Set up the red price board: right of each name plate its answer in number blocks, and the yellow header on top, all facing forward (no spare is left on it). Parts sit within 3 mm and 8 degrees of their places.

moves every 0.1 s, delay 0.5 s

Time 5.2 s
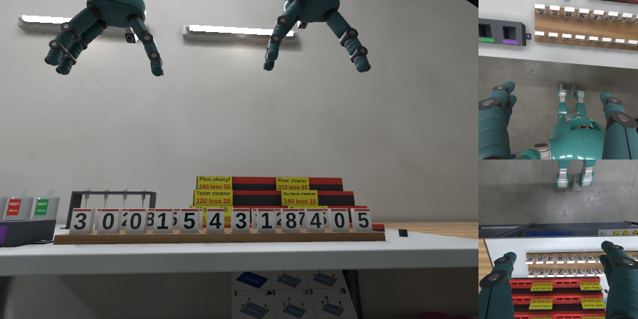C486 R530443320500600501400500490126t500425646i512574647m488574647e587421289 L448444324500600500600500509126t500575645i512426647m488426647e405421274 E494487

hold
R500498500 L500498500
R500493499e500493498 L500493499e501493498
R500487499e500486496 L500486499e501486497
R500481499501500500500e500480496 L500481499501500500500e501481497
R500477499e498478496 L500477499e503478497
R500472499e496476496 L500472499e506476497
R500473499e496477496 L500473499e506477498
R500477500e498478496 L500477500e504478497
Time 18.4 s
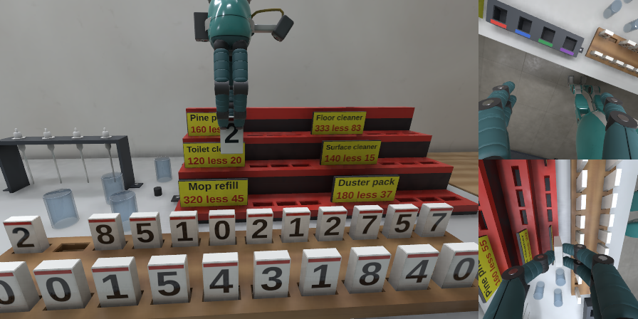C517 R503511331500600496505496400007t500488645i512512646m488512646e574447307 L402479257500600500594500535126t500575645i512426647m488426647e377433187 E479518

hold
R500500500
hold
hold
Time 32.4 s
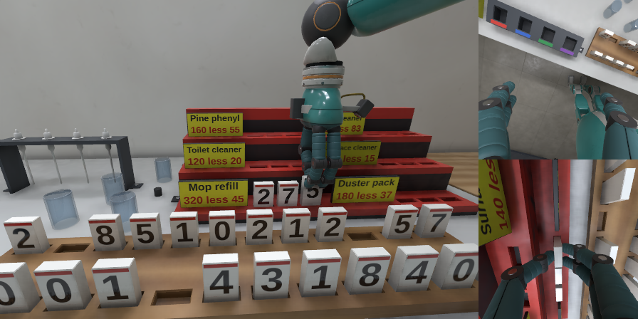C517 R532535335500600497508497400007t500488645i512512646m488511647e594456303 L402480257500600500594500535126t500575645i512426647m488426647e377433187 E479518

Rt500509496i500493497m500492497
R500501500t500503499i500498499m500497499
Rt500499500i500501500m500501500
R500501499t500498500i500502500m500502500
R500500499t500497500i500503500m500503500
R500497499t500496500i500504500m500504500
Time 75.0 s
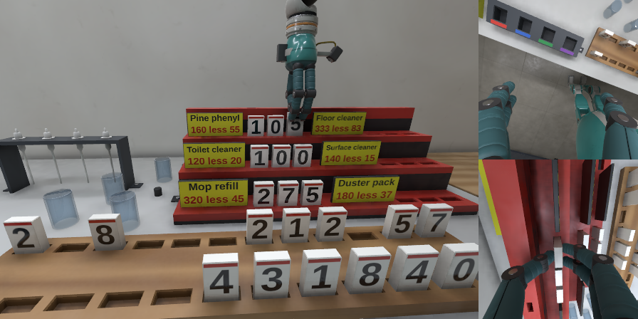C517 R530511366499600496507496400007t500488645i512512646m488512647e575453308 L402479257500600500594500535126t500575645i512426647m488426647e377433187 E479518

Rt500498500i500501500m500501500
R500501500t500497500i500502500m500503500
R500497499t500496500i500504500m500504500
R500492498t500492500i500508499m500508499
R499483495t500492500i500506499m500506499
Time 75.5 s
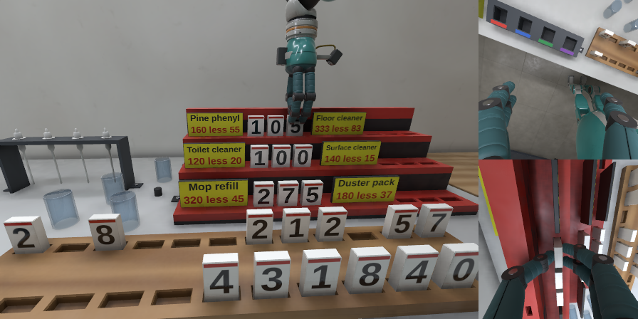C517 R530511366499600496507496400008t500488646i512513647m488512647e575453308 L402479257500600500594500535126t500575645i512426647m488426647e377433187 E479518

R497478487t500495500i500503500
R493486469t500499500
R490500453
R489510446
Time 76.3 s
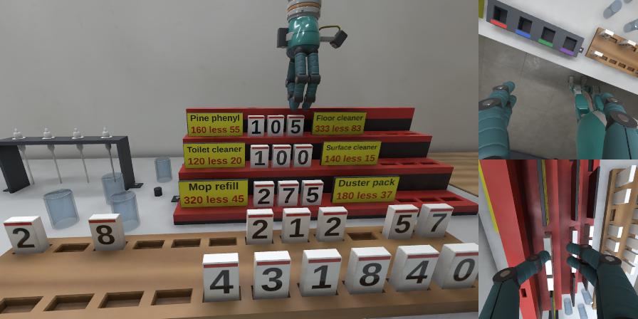C517 R528504356500600496507496400025t500478646i512520647m488521646e583447305 L402479257500600500594500535126t500575645i512426647m488426647e377433187 E479518

R491530454
R493532465
R495532476
R498527487
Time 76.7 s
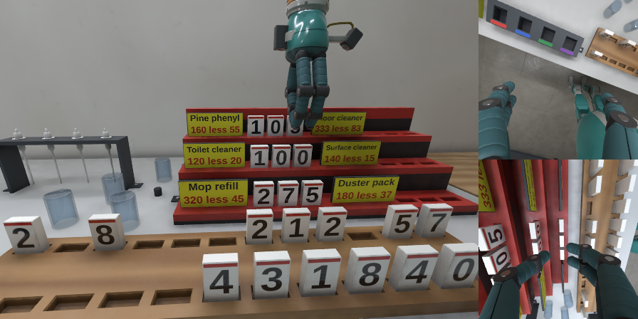C517 R523511332500600497506497400025t500479645i512520647m488521646e590446302 L402479257500600500594500535126t500575645i512426647m488426647e377433187 E479518

R500520495
R500511499
R500504500
hold
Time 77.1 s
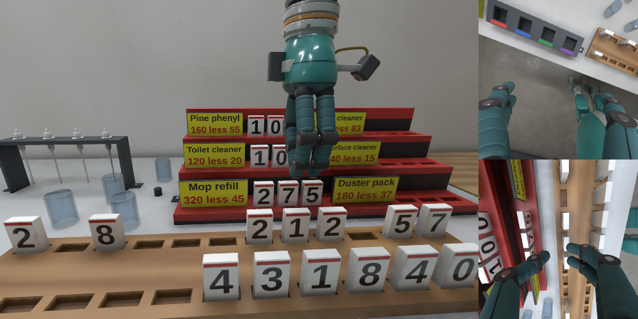C517 R519525315500600497506497400025t500479645i512520647m488521646e590450303 L402479257500600500594500535126t500575645i512426647m488426647e377433187 E479518

hold
R500508500500501499500t500505500i500495500m500495500
R499515499
R499515499t500505500i500495500
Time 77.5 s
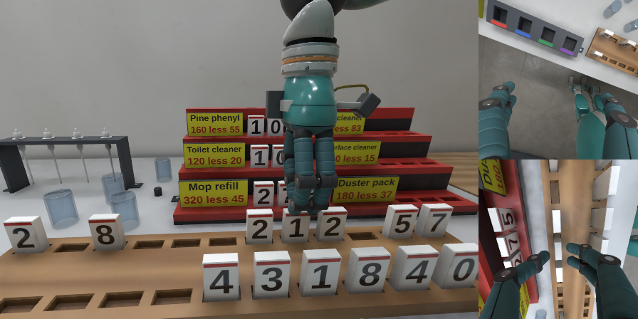C517 R519532312500600497506497400025t500479645i512520647m488521646e590453304 L402479257500600500594500535126t500575645i512426647m488426647e377433187 E479518

R500510500t500505500i500495500m500495500
R500505500t500505500i500495500m500495500
R500502500t500505500i500495500m500495500
Rt500500499i500499500m500495500
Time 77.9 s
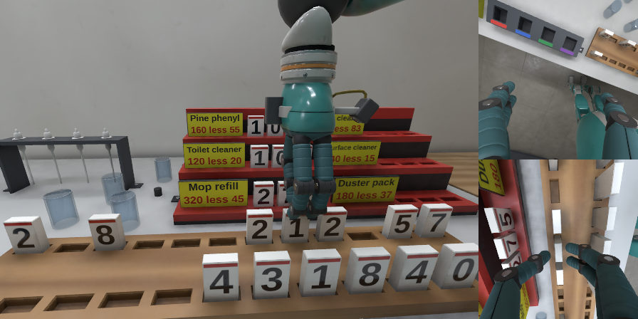C517 R519535312501600497505497400018t500482645i512517647m488518646e589454305 L402479257500600500594500535126t500575645i512426647m488426647e377433187 E479518

R500498500t500503498i500497498m500498499
R500488500t500509496i500493497m500495497
R502476501t500514494i500490496m500492496e504485495
R509463504
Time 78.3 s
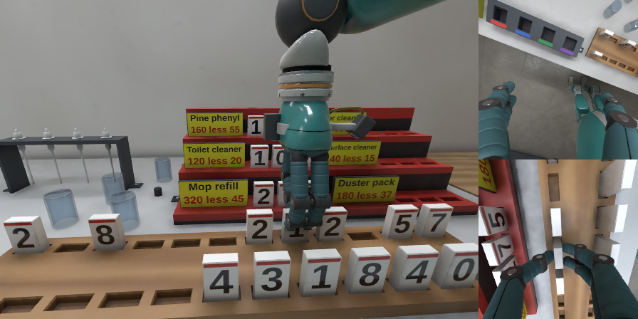C517 R519538312501600497505497400009t500487646i512513647m488513647e588456305 L402479257500600500594500535126t500575645i512426647m488426647e377433187 E479518

R520458509t500512495m500491497
R537470516
R551485523
R557493526
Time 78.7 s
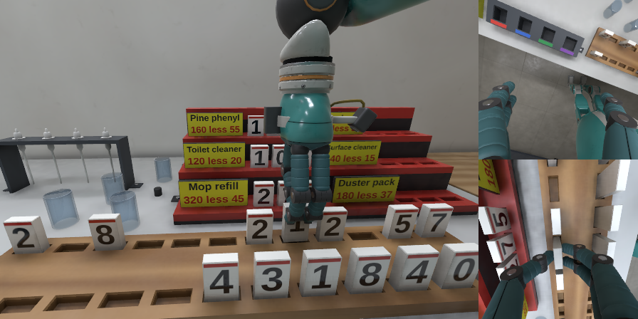C517 R519533312501600497505497400007t500488645i512512646m488512646e589453304 L402479257500600500594500535126t500575645i512426647m488426647e377433187 E479518

R558494526
R558494525
R557495525
R557496525e519498481
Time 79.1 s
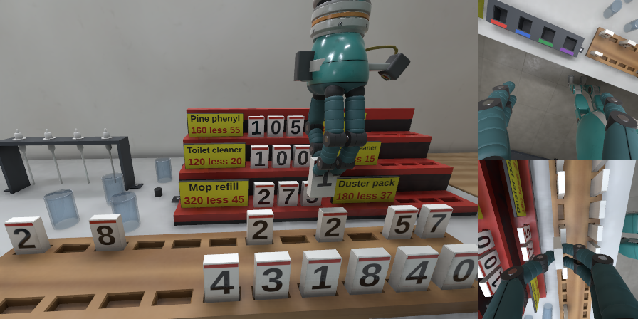C517 R534520319500600497505497400007t500488645i512512646m488512646e602448296 L402480257500600500594500535126t500575645i512426647m488426647e377433187 E479518

R554500523e514498484
R540515517
R524529510
R510530505
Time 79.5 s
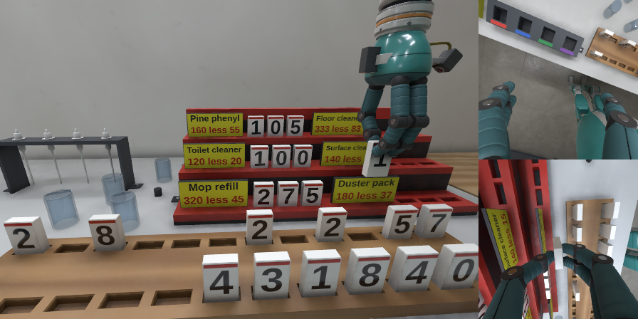C517 R559518330500600496505496400007t500488645i512512646m488512646e616448285 L402480257500600500594500535126t500575645i512426647m488426647e377433187 E479518

R503522502
R500512500
hold
hold
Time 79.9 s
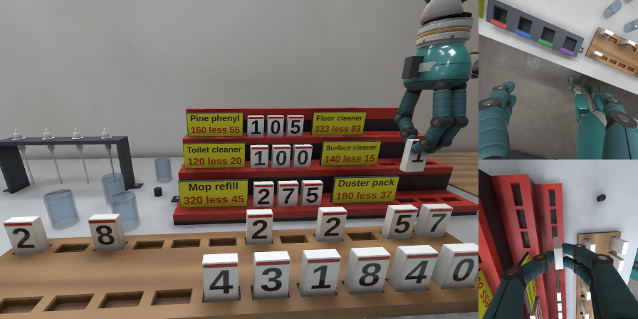C517 R577525337500600496505496400007t500488645i512512646m488512646e620449281 L402479257500600500594500535126t500575645i512426647m488426647e377433187 E479518

R500500500
hold
hold
R500505501499502502500
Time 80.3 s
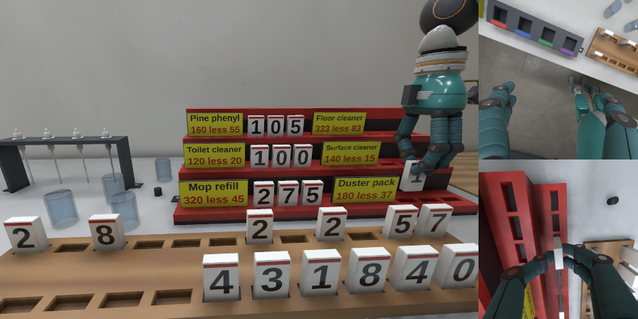C517 R578529337500600496505496400007t500488645i512512646m488512646e620451282 L402479257500600500594500535126t500575645i512426647m488426647e377433187 E479518

R501510501498503503500
R501511500
R500509500
R500508500
R500509500
R500508500
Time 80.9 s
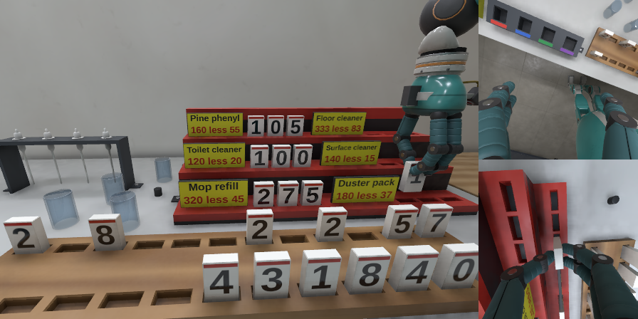C517 R578531338499600496503496400007t500488645i512512646m488512646e620452282 L402479257500600500594500535126t500575645i512426647m488426647e377433187 E479518

R500507500
hold
hold
hold
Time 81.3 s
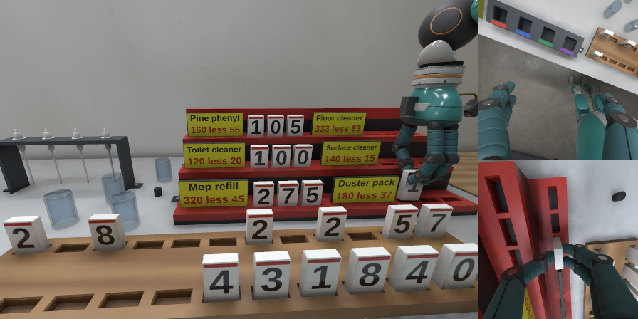C517 R578535338498600495502495400007t500488645i512512646m488512646e619453283 L402479257500600500594500535126t500575645i512426647m488426647e377433187 E479518

R500500500t500506498i500495498m500495498
R500501500t500501500i500499500m500499500
Rt500499500i500502500m500502500
R500500499t500497500i500503500m500503500
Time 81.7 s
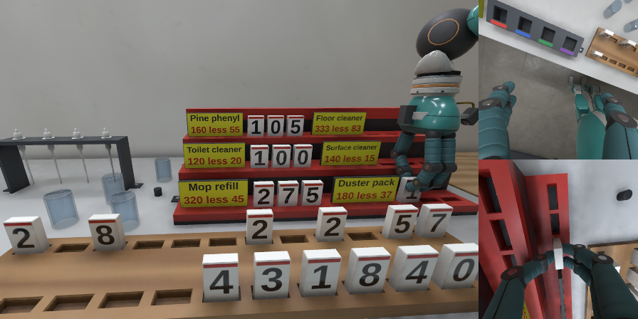C517 R578537338498600495502495400007t500488645i512512646m488512646e619453283 L402479257500600500594500535126t500575645i512426647m488426647e377433187 E479518

R500497499t500496500i500504500m500504500
R500491498t500493500i500506500m500506500
R498478496t500494500
R493468491
